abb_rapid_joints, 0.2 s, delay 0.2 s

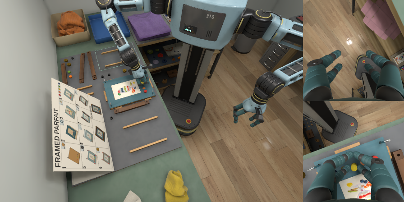R joints 85 75 -117 126 89 -57 21, 309 -213 831, -14 31 -94, 91 42 0, 0, tips 19 -7 130, 19 6 130, -19 17 131, -19 -14 131. L joints 90 90 -100 130 -105 75 -38, 390 345 929, 20 3 -98, 17 -99 0, 56, tips 19 36 131, 19 -36 131, -19 -36 131, -19 36 131. Torso joints 704. Base. Camera 888 107 1636, -49 -23 -84, -42 91 -1
T_ROB_R: MoveAbsJ [85.2,74.9,-116.7,126.2,89.5,-57.0,21.5], vmax, fine, tool0;
T_ROB_R: g_MoveTo 0.0;
T_ROB_R: Set_thumb [18.7,-7.1,130.2];
T_ROB_R: Set_index [18.6,6.0,130.2];
T_ROB_R: Set_middle [-18.6,16.5,131.1];
T_ROB_R: Set_ring [-18.6,-13.7,131.5];
T_ROB_L: MoveAbsJ [90.4,90.2,-100.0,130.1,-105.3,75.3,-38.0], vmax, fine, tool0;
T_ROB_L: g_MoveTo 55.9;
T_ROB_L: Set_thumb [18.6,36.0,131.1];
T_ROB_L: Set_index [18.6,-36.2,130.7];
T_ROB_L: Set_middle [-18.6,-36.2,130.7];
T_ROB_L: Set_ring [-18.6,36.1,130.9];
Set_torso [704.0];
Set_base [0.0,0.0,0.0];

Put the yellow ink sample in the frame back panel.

T_ROB_R: MoveAbsJ [84.7,74.6,-116.8,125.8,89.2,-56.5,21.5], vmax, fine, tool0;
T_ROB_R: Set_thumb [18.7,-6.0,129.3];
T_ROB_R: Set_index [18.6,2.6,128.6];
T_ROB_R: Set_middle [-18.6,10.2,129.2];
T_ROB_R: Set_ring [-18.6,-7.1,129.4];
T_ROB_L: g_MoveTo 56.0;
T_ROB_L: Set_thumb [18.6,36.7,131.2];
T_ROB_L: Set_index [18.6,-36.0,130.3];
T_ROB_L: Set_middle [-18.6,-36.0,130.3];
T_ROB_L: Set_ring [-18.6,36.1,130.4];
